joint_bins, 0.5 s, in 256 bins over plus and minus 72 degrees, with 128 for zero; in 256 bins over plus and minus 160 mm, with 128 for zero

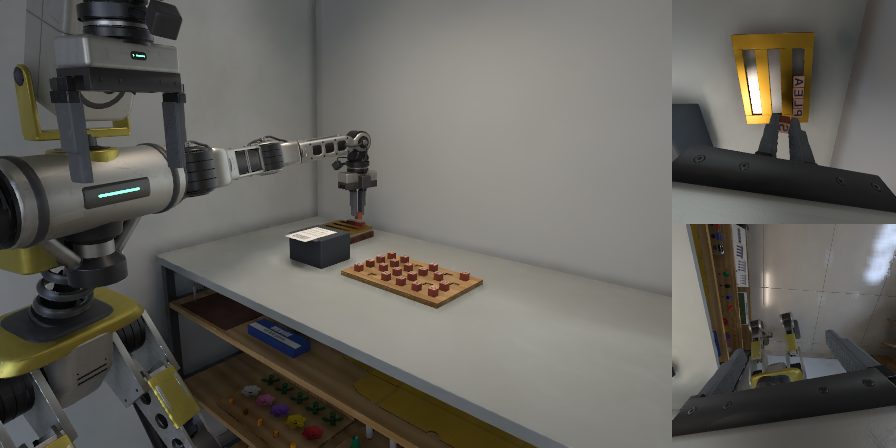R joints 151 36 -108 104 -39 99 -116, 313 -135 336, 0 0 -100, 0 -100 0, 110. L joints 99 99 -88 45 -98 96 95, 178 764 85, 1 1 -100, 51 86 1, 15. Torso joints 293. Base. Camera 724 -478 396, -43 87 -25, 89 45 0

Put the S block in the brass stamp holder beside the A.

128 128 128 128 128 128 128 255 134 121 132 92 116 126 121 0 128 128 128 128
